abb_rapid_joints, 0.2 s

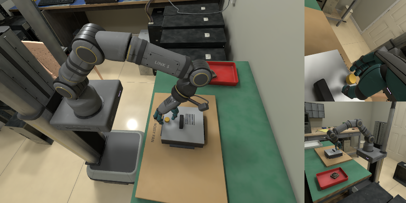R joints 11 38 7 75 -18 101 159, 448 -101 76, 0 0 -100, -95 -31 0, 33, tips 13 17 104, 20 62 106, 5 62 105. Torso joints 510. Base. Camera 474 -395 574, -15 60 -79, 99 10 -11
MoveAbsJ [11.0,38.4,6.7,75.1,-18.0,101.3,159.2], vmax, fine, tool0;
g_MoveTo 32.5;
Set_thumb [12.9,16.8,104.1];
Set_index [20.4,61.9,105.5];
Set_middle [5.4,61.9,105.3];
Set_torso [510.4];
Set_base [0.0,0.0,0.0];

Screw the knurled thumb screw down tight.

MoveAbsJ [9.2,28.5,10.4,90.9,-33.2,87.1,137.7], vmax, fine, tool0;
g_MoveTo 32.8;
Set_thumb [12.6,16.4,104.1];
Set_index [20.5,62.4,105.5];
Set_middle [5.4,62.3,105.3];
Set_base [0.0,0.1,0.0];
